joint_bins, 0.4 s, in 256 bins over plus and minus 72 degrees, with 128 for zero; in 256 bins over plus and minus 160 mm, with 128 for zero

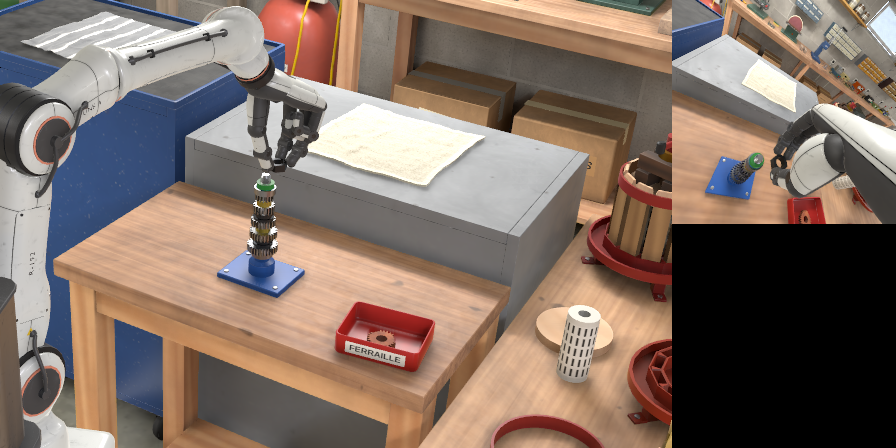R joints 28 2 90 -22 59 -5, 597 -283 257, 1 -2 -100, 81 -59 2, 24, tips 21 42 176, 34 86 178, 9 88 177, -14 60 80, -31 59 72. Torso joints 351. Camera -1147 -523 1088, 88 7 -48, 11 -99 7

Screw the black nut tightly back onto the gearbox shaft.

123 130 127 126 128 133 17 128 128 128 128 128 128 128 128 128 128 128 128 128 128 128 128
